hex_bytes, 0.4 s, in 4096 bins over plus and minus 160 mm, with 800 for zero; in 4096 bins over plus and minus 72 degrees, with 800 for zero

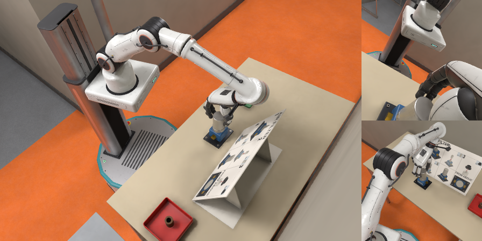R 78 966 727, 0 100 1, -67 -1 74, 53, tips 20 30 176, 34 105 178, 8 104 178, -13 60 80, -31 60 73. Base. Camera 1103, -7 80 60, 100 9 0

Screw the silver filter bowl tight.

7F78077F58057FC2F198080F7F680080080080080D80B8017FC7E98478067DA85A800800800
